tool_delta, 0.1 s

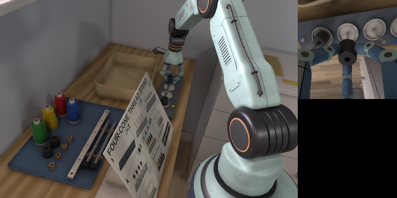R 164 617 975, 0 100 -1, 80 0 60, 28, tips 0 -21 146, 19 11 146, -20 11 146. Base. Camera 751, 6 61 79, 99 -10 0

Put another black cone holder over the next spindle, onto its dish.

R500500506500500500485t500511495i487492494m513492493 B500500500
